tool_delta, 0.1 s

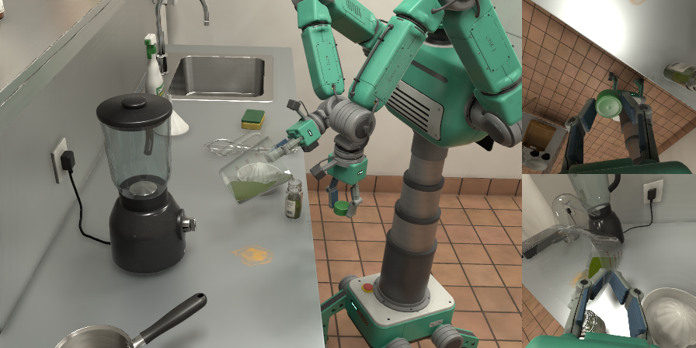R 39 659 1204, -76 34 -55, -38 44 81, 6. L 202 701 1045, 0 100 1, -69 0 73, 38. Camera 807, 1 51 86, 100 -2 0

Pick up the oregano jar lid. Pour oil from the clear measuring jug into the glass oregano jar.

R500500501500499500496 L500500500500500500490
